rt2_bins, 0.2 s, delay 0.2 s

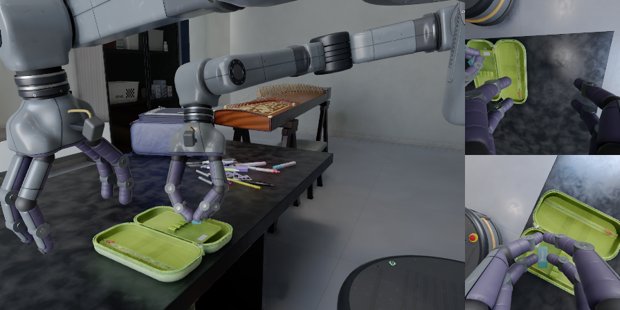R 534 315 71, -14 28 -95, 90 44 0, 0, tips 23 -7 175, 22 9 176, -22 17 176, -22 -17 176. L 597 524 141, 0 -14 -99, 5 99 -14, 115, tips 22 67 176, 22 -67 176, -22 -67 176, -22 67 176. Camera 168 816 356, 48 -84 -26, -87 -49 0

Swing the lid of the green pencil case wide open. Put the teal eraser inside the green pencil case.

0 128 128 123 128 128 128 255 128 128 128 128 129 129 128 128 128 128 128 128 128 128 128 128 128 128 62 128 128 128 128 128 128 128 128 128 128 128 128
